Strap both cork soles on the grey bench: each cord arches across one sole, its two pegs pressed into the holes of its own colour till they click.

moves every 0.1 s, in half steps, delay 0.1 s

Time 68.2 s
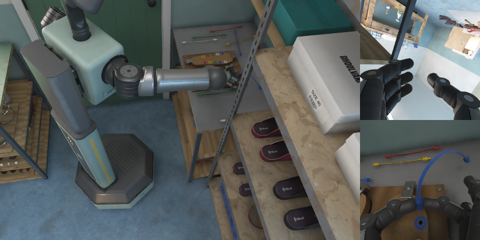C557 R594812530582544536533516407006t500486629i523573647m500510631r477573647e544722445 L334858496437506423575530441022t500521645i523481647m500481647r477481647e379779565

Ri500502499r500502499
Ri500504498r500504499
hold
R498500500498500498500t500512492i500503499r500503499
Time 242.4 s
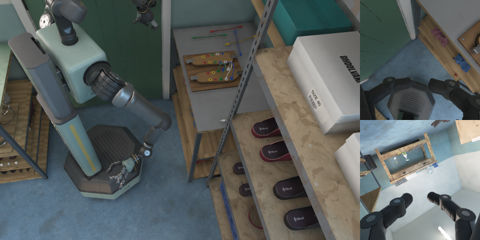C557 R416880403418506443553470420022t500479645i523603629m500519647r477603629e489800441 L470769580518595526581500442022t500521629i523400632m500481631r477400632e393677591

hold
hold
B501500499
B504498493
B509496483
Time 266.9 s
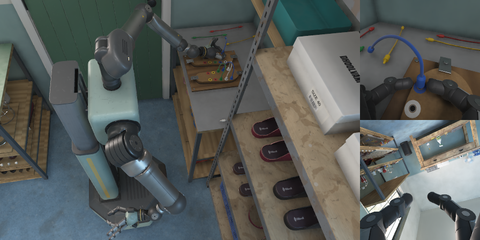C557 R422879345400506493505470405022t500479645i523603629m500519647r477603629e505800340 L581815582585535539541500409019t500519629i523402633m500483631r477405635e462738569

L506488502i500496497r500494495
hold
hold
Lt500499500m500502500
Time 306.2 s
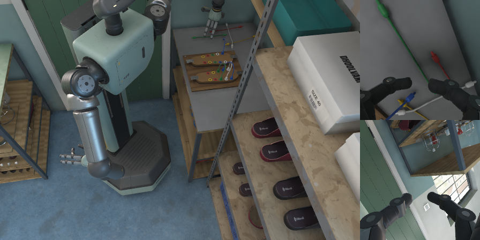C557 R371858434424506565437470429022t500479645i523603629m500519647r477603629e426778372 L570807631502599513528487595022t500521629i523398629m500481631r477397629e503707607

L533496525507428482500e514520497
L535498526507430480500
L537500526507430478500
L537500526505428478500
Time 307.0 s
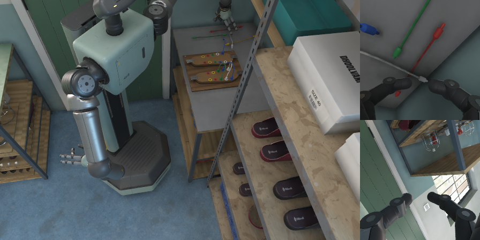C557 R371858434424506565437470429022t500479645i523603629m500519647r477603629e426778372 L588808644512595529426490566022t500521629i523398629m500481631r477397629e512714604

L538520538501434472500
L536528542501438474500
L526534541503448480500
L518534537503460486500
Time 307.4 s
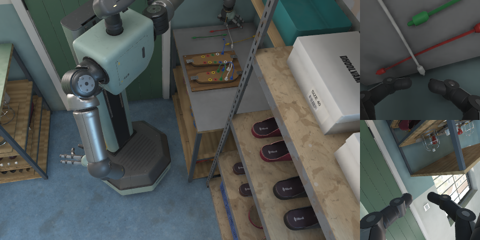C557 R371858434424506565437470429022t500479645i523603629m500519647r477603629e426778372 L596815653515592536404505526022t500521629i523398629m500481631r477397629e523718599

L507530530502474492500
L501522520502486496500
L496512510
hold
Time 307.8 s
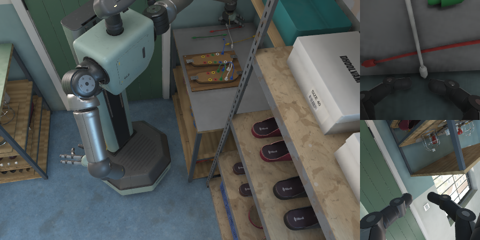C557 R371858434424506565437470429022t500479645i523603629m500519647r477603629e426778372 L597820658513591539401509513022t500521629i523398629m500481631r477397629e532719594

L494498498500500500500
hold
hold
L498500502500498500500
L496506504500496500500
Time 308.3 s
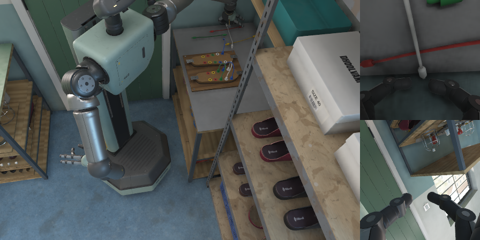C557 R371858434424506565437470429022t500479645i523603629m500519647r477603629e426778372 L597820658513591539401509513022t500521629i523398629m500481631r477397629e532718593

L496508504500496500500
L496508502500496498500
L496506500
L496508500500500500500
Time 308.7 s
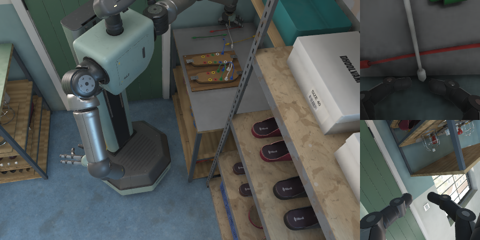C557 R371858434424506565437470429022t500479645i523603629m500519647r477603629e426778372 L597822658512591540401509510022t500521629i523398629m500481631r477397629e534718591

L498508500
L498508498
L496508500
L496510498
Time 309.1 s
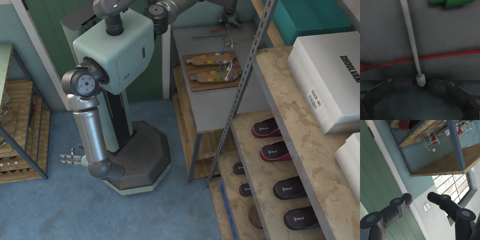C557 R371858434424506565437470429022t500479645i523603629m500519647r477603629e426778372 L597825658512591540401509510022t500521629i523398629m500481631r477397629e537719590

L496508498
L498496498
hold
Lt500501501
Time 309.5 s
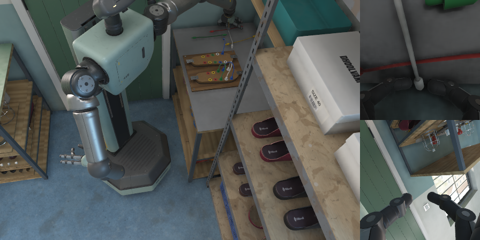C557 R371858434424506565437470429022t500479645i523603629m500519647r477603629e426778372 L597826658512591539401509510021t500520628i523398629m500481631r477397629e537719589

hold
Lt500501501
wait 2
L500498500
Lt500499501m500502500
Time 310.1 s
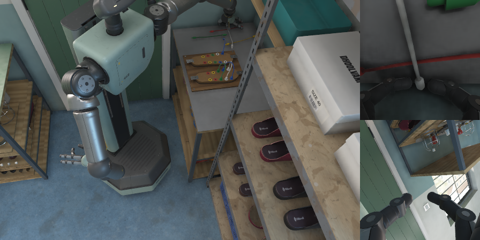C557 R371858434424506565437470429022t500479645i523603629m500519647r477603629e426778372 L597826658512591539401509510021t500520629i523398629m500481631r477397629e537719589

L500498500t500496501m500505500
Lt500495500m500505500
Lm500505500
Lt500496500m500505500
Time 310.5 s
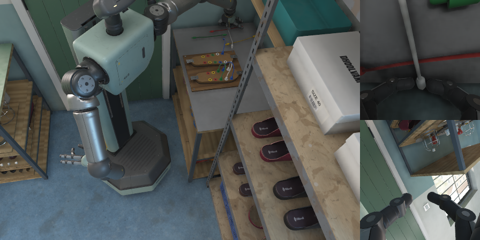C557 R371858434424506565437470429022t500479645i523603629m500519647r477603629e426778372 L597826659512591540401509510013t500517629i523398629m500486631r477397629e537719589

Lm500505500
Lt500497500m500505500
Lt500500499m500502498
Lt500498498i500504503m500505497r500505504
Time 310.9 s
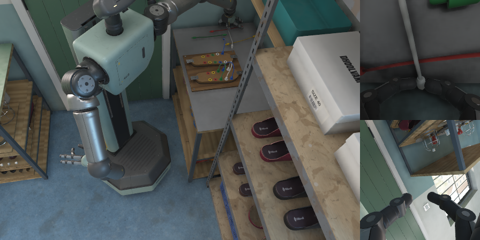C557 R371858434424506565437470429022t500479645i523603629m500519647r477603629e426778372 L597826659512591540401509510009t500516629i523398629m500489632r477397629e537719589

Li500506505r500506505
Lt500496498i500506505m500505497r500506505
L498500500i500506505m500505498r500506505
Lt500497499i500506505m500504499r500506505
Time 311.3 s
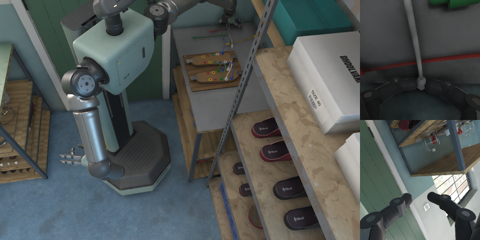C557 R371858434424506565437470429022t500479645i523603629m500519647r477603629e426778372 L597826659512591539401509510008t500516629i523403634m500490630r477403634e537719589

L498502500t500498499i500506505m500503499r500507505
Lm500504499
Lt500497499i500504503m500504498r500503502
L496504500m500505498r500503502
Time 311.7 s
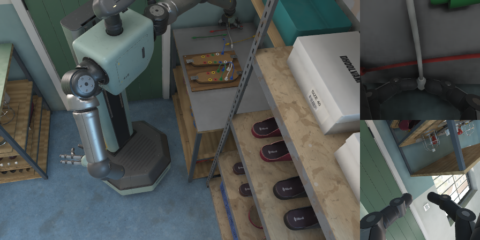C557 R371858434424506565437470429022t500479645i523603629m500519647r477603629e426778372 L597826659513591539401509510008t500516628i523404635m500490630r477410639e538720589

Li500504503r500504502
hold
Lt500494498i500503502m500508496r500502501
Lt500487493i500502501m500520487
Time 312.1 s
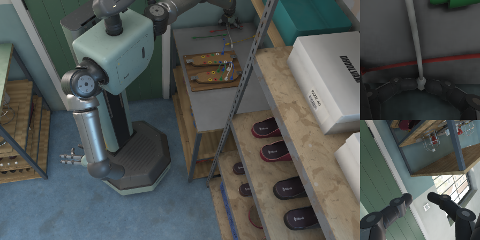C557 R371858434424506565437470429022t500479645i523603629m500519647r477603629e426778372 L597826659513591539401510510008t500515628i523404635m500490630r477414641e538720589

L498500498t500479485i500503502m500530474
L498482490502506504500t500476481i500504503m500533468r500504502
L495462478502518508500t500475481i500504503m500534468
L490444460501534514500t500475480i500502502m500535467r500505503e436480545
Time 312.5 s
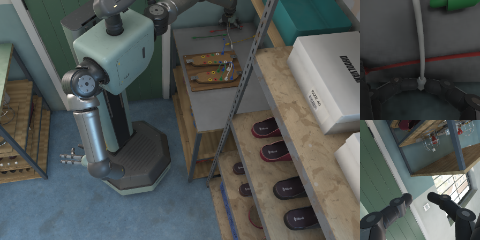C557 R371858434424506565437470429022t500479645i523603629m500519647r477603629e426778372 L598822656513591539402507517006t500514629i523410640m500490630r477416642e533718593

L484434445501548516500r500505502
L485430437503562516500m500535466
L485440435503566516500
L485448435505568516500i500502501m500535465r500502501
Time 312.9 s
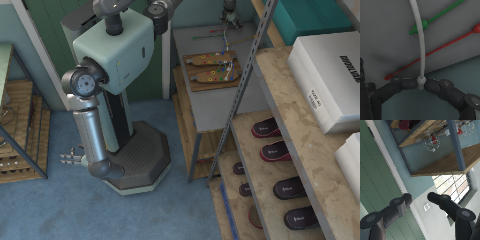C557 R371858434424506565437470429022t500479645i523603629m500519647r477603629e426778372 L595809643517592534417495555006t500514630i523410640m500490631r477421644e516714603

L485454435505570514500
L485458437507570512500e451484518
L483460439507570512500t500475478i500503502e455486514
L481460439510570510500
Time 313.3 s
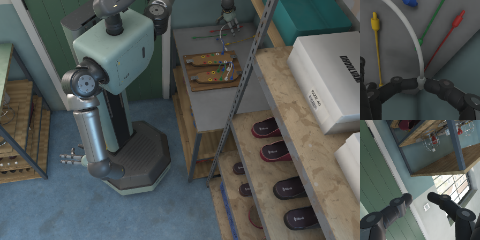C557 R371858434424506565437470429022t500479645i523603629m500519647r477603629e426778372 L592801631523593529451485586006t500514630i523413641m500490631r477422645e507710606

L481460439512572509500
L481462441512572509500
L480462445514570507500
L478464447516570505500i500499499e458480504
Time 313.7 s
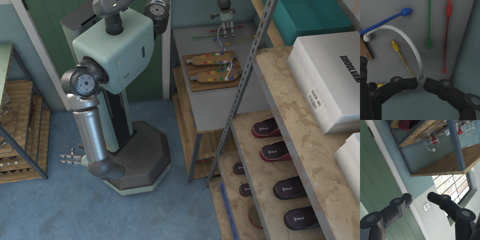C557 R371858434424506565437470428022t500479645i523603629m500519647r477603629e427778373 L588792616532592522510474596006t500514630i523415642m500490631r477423645e495704608

L478464449518570503500e460484502
L478464449520570503500e456482502
L478464449520570503500i500502501e462480500
L478466453522568501500e462476498
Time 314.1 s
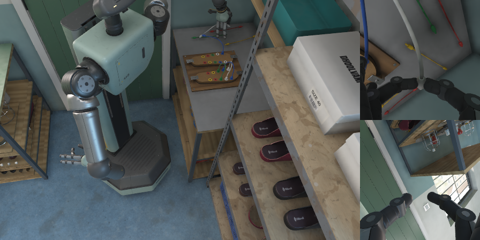C557 R371858434424506565437470429022t500479645i523603629m500519647r477603629e426778372 L584785605540590516556462573006t500514630i523414642m500490631r477423645e486700609

L478466453524568499500e458480498
L476468453526568499500i500503501e460480496
L478470455526566497500e458484496
L482478463522554497500
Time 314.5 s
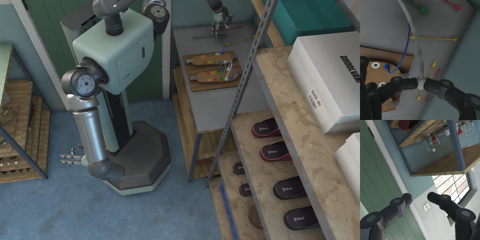C557 R371858434424506565437470429022t500479645i523603629m500519647r477603629e426778372 L580778595547587511582452529006t500514630i523418644m500490631r477423645e477695608

L485484471520544495500i500503501m500535466
L489492478516532495500t500476479i500504502m500534467
L491496486510522496500t500479482i500506503m500531473r500503501
L494498492t500482485i500507503m500527478r500506503
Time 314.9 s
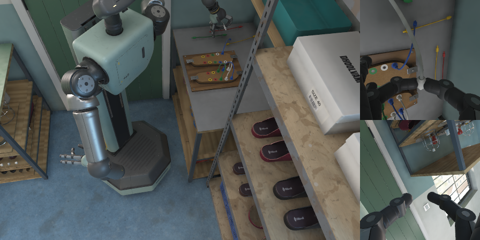C557 R371858434424506565437470429022t500479645i523603629m500519647r477603629e426778372 L578776590553585509585447501006t500514630i523422645m500490631r477423645e472694607

Lt500485489i500506502m500523484r500507502
L500498500500500500500t500487490i500503501m500519487r500503501
Li500499500r500498499
L498498500i500497499r500495498
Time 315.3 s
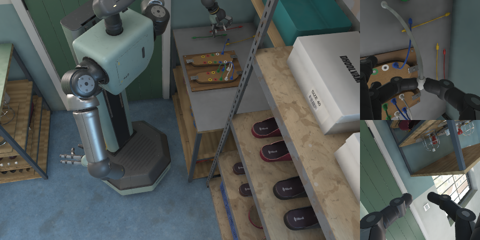C557 R371858434424506565437470429022t500479645i523603629m500519647r477603629e426778372 L578776590553585508585447500006t500514629i523427647m500490631r477428647e472694607

hold
L498498498t500487491i500498499r500497499
L502498496 B500499502
L504498494500502500500 B500499503
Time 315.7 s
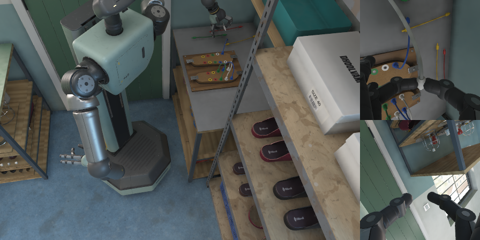C557 R371858434424506565437470429022t500479645i523603629m500519647r477603629e426778372 L578776590553585508585447500006t500514629i523424646m500490631r477424646e472694607

L506498492 B499499504
L508498490500502498500 B499498505
L510498490500504498500 B499497507
L513498487500504500500 B499497508
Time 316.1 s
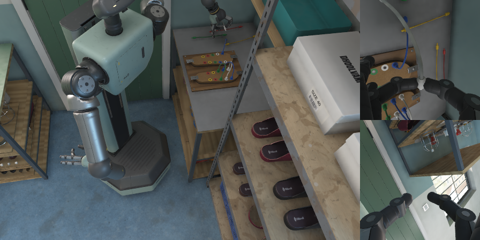C557 R371858432423506563438470427022t500479645i523603629m500519647r477603629e428778371 L578776590553584508585447499006t500514629i523424646m500490631r477423645e472694608

L517498485 B499497509
L519498483502504500500e526508503 B499497510
L521498481 B499496511
L523498479500506500500 B499496512
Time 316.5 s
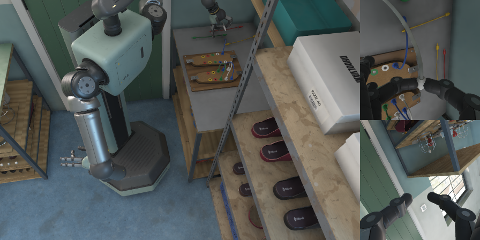C557 R371858430421506561440470426022t500479645i523603629m500519647r477603629e430778370 L578776590553584509585447500006t500514629i523424646m500490631r477423645e473695609

L523498479500506500500 B499496513
L525496477500506500500 B499495514
L527496475500506500500 B498495515
L529496473500506498500 B498494516
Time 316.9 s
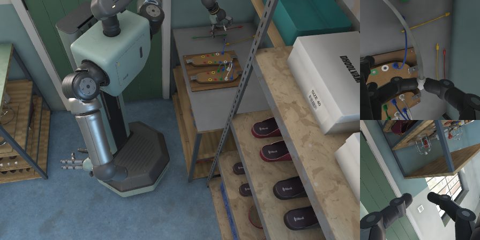C557 R372858426419506558443470423022t500479645i523603629m500519647r477603629e433778369 L578776590553585509585447499006t500514629i523424646m500490631r477423645e473695610

L531498471500506498500 B498494517
L533498471500508500500e540514502 B498494518
L535496469500508500500 B498494518
L537498470500508500500 B498493519
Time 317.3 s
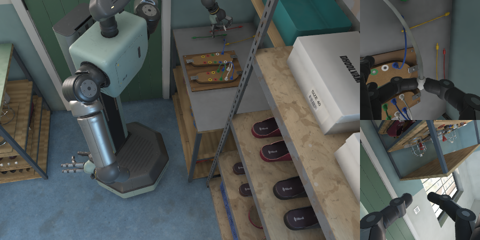C557 R373858421416506553448470420022t500479645i523603629m500519647r477603629e437778367 L578776590553584508585447499006t500514629i523424646m500490631r477423645e473698610

L538498466500508500500 B498493521
L538496464500508500500 B498493521
L540498464500508498500 B498492522
L542498464500508498500 B498492522
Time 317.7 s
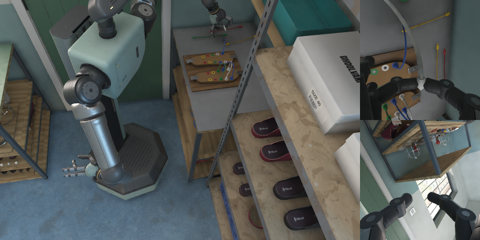C557 R375858415412506548453470417022t500479645i523603629m500519647r477603629e442778366 L578776590553584508585447499006t500514629i523424646m500490631r477423645e472700610

L542496464500508500500 B498492522
L544496462500510500500 B497492523
L544498462500510500500 B497492524
L544498460500510498500 B497492524
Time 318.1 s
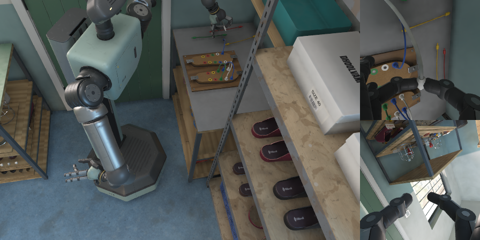C557 R377858409409506541459470414022t500479645i523603629m500519647r477603629e447778364 L578776590553585508585447499006t500514629i523424646m500490631r477423646e472703610

L546498460500510498500 B498492524
L548496458500510500500 B498492525
L546496460500508500500 B498491525
L548498460500508500500 B497491525
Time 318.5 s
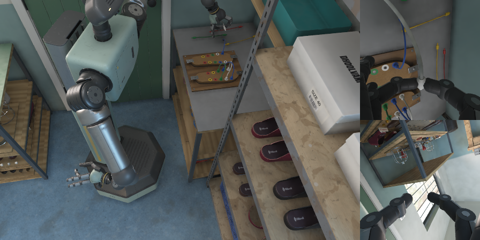C557 R380858403406506534465470411022t500479645i523603629m500519647r477603629e453778363 L578776590553584508585447500006t500514629i523424646m500490631r477423646e471707609

L546496460500510500500 B497491525
L546496458500510498500 B497492525
L546498458500510498500 B497492525
L548498458500510500500 B498492524
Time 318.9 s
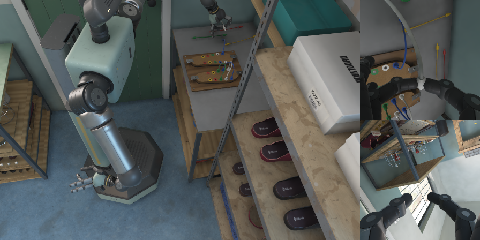C557 R383858396404506527472470409022t500479645i523603629m500519647r477603629e459778363 L577776590553584508585447500006t500514629i523424646m500490631r477423645e469711607

L548498460500510500500 B498491524
L546498458502510500500 B498491524
L546496458502510498500 B497491525
L546494460500510498500 B497492525
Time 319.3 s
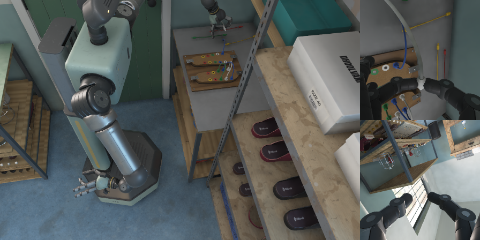C557 R387858390402506520479470407022t500479645i523603629m500519647r477603629e465778362 L578776590553584509585447499006t500514629i523424646m500490631r477423646e469715604

L542496464500508500500e549508482 B497492523
L542498464500508500500e547506482 B498492522
L546498462500510500500 B498492523
L542498462500508500500 B498493522
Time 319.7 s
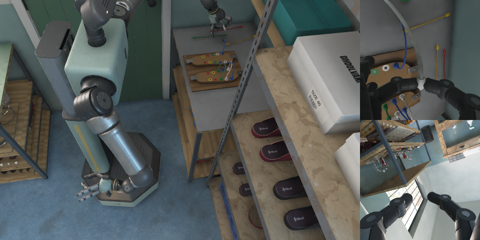C557 R390858386401506514485470406022t500479645i523603629m500519647r477603629e470778363 L577776590553584509585447500006t500514629i523424646m500490631r477423646e468717601

L542496462500508498500 B498493522
L538496466500508498500 B498493521
L537498468500508500500 B498493521
L537498468500508500500 B497493520
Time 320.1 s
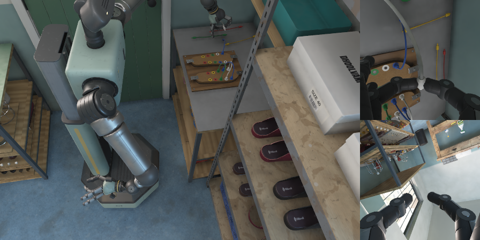C557 R395858381400506507492470405022t500479645i523603629m500519647r477603629e476778364 L577776591553584509585447500006t500514629i523424646m500490631r477423646e467719597

L535498467500508500500 B498493518
L533496469500506500500 B498493518
L531496471500506500500 B498494517
L529498473502506500500 B498495516
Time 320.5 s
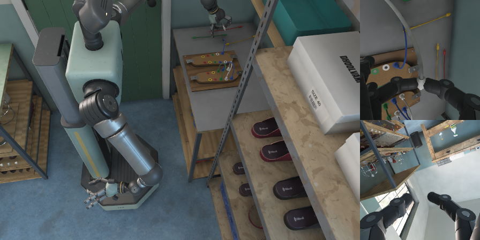C557 R398858377400506501497470405022t500479645i523603629m500519647r477603629e481778364 L577776591553585509585447500006t500514629i523424646m500490631r477423646e466720593

L527498475500506498500 B499495515
L527498477500506498500 B499495515
L525498477500506500500 B498495513
L523496479500506500500 B498496512
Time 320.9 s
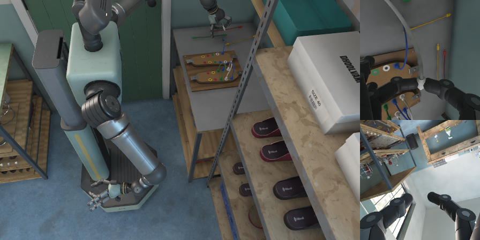C557 R401858374400506497501470405022t500479645i523603629m500519647r477603629e484778365 L577776591553584509585447500006t500514629i523424646m500490631r477423646e466720590

L519496481 B499496511
L517496483500504500500 B499497510
L517498485 B499497509
L515498487500502500500 B499497508
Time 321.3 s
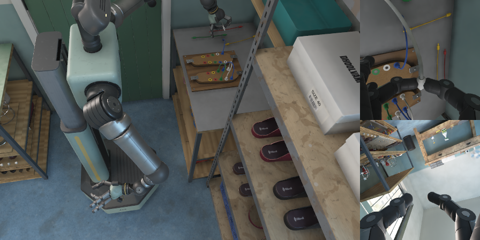C557 R403858372400506494504470405022t500479645i523603629m500519647r477603629e486778366 L577776591553585508585447500006t500514629i523424646m500490631r477423646e466720587

L511498488502502498500 B500497507
L507496488 B500498505
L506498490500502500500 B499499504
B499499503
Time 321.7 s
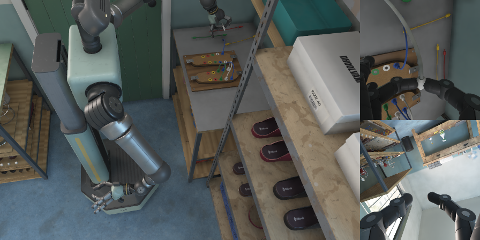C557 R405858371401506492506470405022t500479645i523603629m500519647r477603629e488778366 L577776591553584509585447500006t500514629i523424646m500490631r477423646e465720586

L500498498
L500496498
hold
L498498498
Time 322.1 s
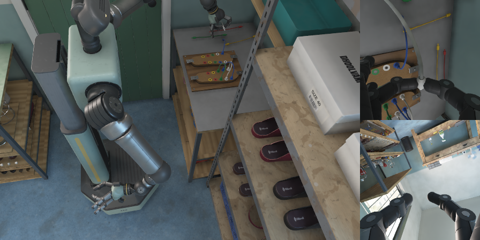C557 R405858371401506492506470405022t500479645i523603629m500519647r477603629e488778366 L577776591553584509585447500006t500514629i523424646m500490631r477423646e465720585

hold
hold
hold
hold
R498502500 L498496498
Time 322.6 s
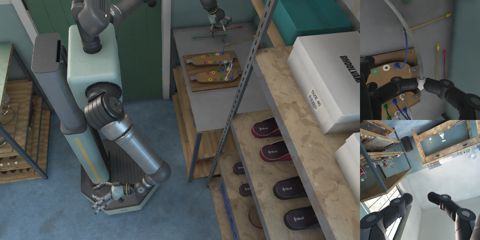C557 R405858371401506492506470405022t500479645i523603629m500519647r477603629e488778366 L577776591553584509585447500006t500514629i523424646m500490631r477423646e465720586

R498508500e500508502 Le504504498
R498512498e502514500 Lt500486490i500499499m500519488r500499500e506508496
R500516498e502518500 Le506512496
R500520498e502520500 Le506512496
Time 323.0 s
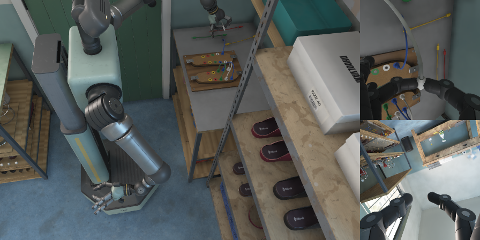C557 R405860371401506492506470405022t500479645i523603629m500519647r477603629e488781366 L577776591553584509585447500006t500514629i523423645m500490631r477422645e466721585

R498526500e502526502 Le506514496
R498528500e502530502 Le508516496
R500532500e500534500 Le508518496
R500536498e500538500 Le510520494
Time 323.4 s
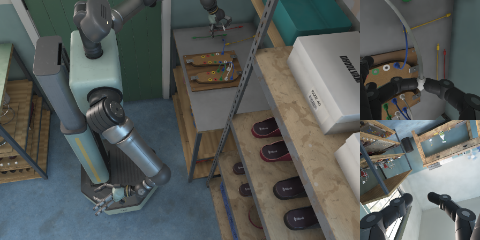C557 R405867371401506492506470405022t500479645i523603629m500519647r477603629e488787366 L577776591553584509585447500006t500514629i523423645m500490631r477422645e466725585

R498538498e502538500 Le510522494
R498542500e502542502 Le510522494
R498542500e502542502 Le510522492
R500542500e500542502 Le512522493
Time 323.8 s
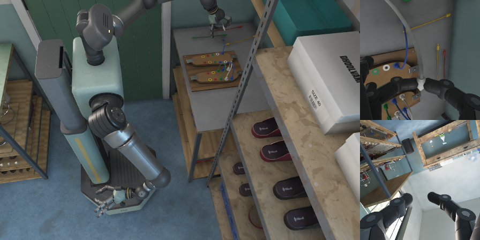C557 R405875371401506492506470405022t500479645i523603629m500519647r477603629e488794366 L577776591553584509585447500006t500514629i523423645m500490631r477422645e467729585

R500544498e500544504 Le512522493
R498544498e500542504 Le510520492
R498544500e500544504 Le512520491
R498542500e500542502 Le512520491
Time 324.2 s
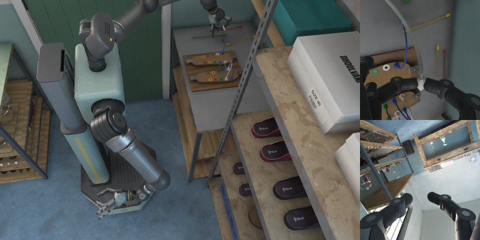C557 R405885371401506492506470405022t500479645i523603629m500519647r477603629e488806367 L577776591553584509585447500006t500514629i523423645m500490631r477422645e469734583

R500540498e500540500 L498498496e512518491
R500538498e502538498 Le510518490
R498534498e504536494 Le513518489
R498530500e502532496 Le511516488
